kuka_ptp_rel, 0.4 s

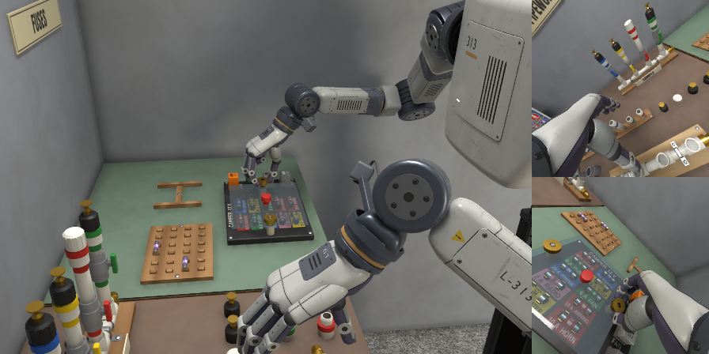R joints -16 47 8 117 45 -61 6, 439 -378 64, 0 0 -100, 99 17 0, 21, tips 13 29 124, 23 65 125, 6 65 125, -10 42 56, -22 42 51. L joints 15 53 -11 130 41 -89 37, 471 298 204, 0 1 -100, -100 0 0, 96, tips 15 12 123, 21 -106 124, 4 -106 125, -13 -107 122, -28 -104 102. Torso joints 753. Base. Camera 557 707 629, -10 -88 -46, -99 11 0

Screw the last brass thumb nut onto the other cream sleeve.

R: PTP_REL {A1 -2.48, A2 -1.08, A3 -0.08, A4 4.60, A5 -3.08, A6 -1.58, A7 2.61}
R: GRIP(25.0)
R: SET_thumb({thumb_x -1.2, thumb_y -17.7, thumb_z 3.8})
R: SET_index({index_x 0.4, index_y 8.6, index_z 1.5})
R: SET_middle({middle_x 0.1, middle_y 10.3, middle_z 2.6})
R: SET_ring({ring_x 0.5, ring_y -0.3, ring_z -0.6})
L: PTP_REL {A1 -0.55, A2 0.30, A3 0.52, A4 0.34, A5 0.20, A6 0.21, A7 0.08}
